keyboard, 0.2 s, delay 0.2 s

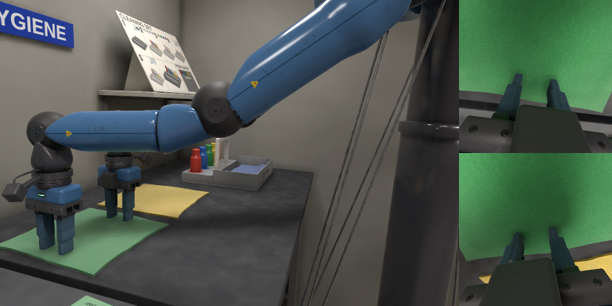R -265 293 745, 0 100 0, -94 0 35, 39. L -330 293 571, 0 100 0, 94 0 -35, 39. Base. Camera 312, 1 17 99, 100 -4 0

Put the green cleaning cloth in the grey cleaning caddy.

R> f1 L> f1
